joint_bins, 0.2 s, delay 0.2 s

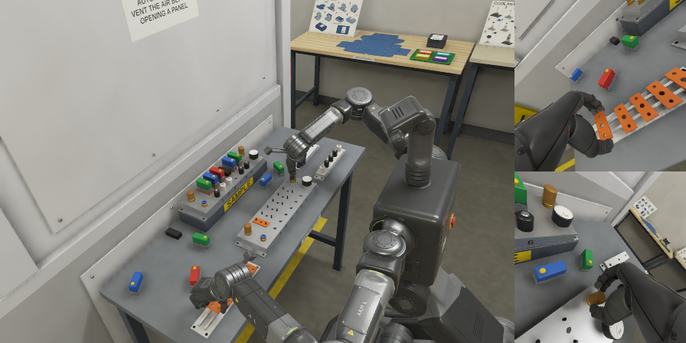R joints 115 27 -109 103 77 -103 133, 508 -163 67, 0 0 -100, 47 -88 0, 30, tips 15 24 124, 24 69 125, 7 69 126, -10 41 64, -22 40 57. L joints 91 95 -84 115 76 -55 24, 431 457 43, 0 -1 -100, -100 -1 0, 54, tips 15 -12 124, 24 -80 125, 6 -81 125, -10 -43 56, -22 -42 50. Torso joints 213. Base. Camera -56 893 970, 46 -66 -60, -84 -53 -6

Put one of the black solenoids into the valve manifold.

141 127 120 129 138 133 127 79 128 128 128 128 128 128 128 128 128 128 128 128 128 128 128 129 129 129 128 129 127 128 102 128 128 128 128 128 128 128 128 128 128 128 128 128 128 128 127 128 128 128
